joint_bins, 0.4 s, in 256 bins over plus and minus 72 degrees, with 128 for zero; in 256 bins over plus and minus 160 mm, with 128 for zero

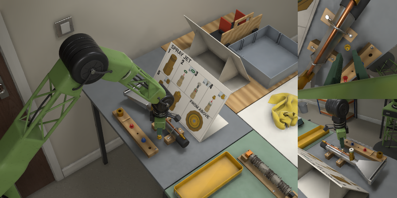R joints 4 41 105 0 34 33, 841 -60 880, 0 0 -100, -61 -79 0, 28. Torso joints 611. Base. Camera 242 -821 2232, 38 53 -76, 81 -58 0

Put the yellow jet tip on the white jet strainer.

128 131 129 128 125 128 68 128 128 128 128
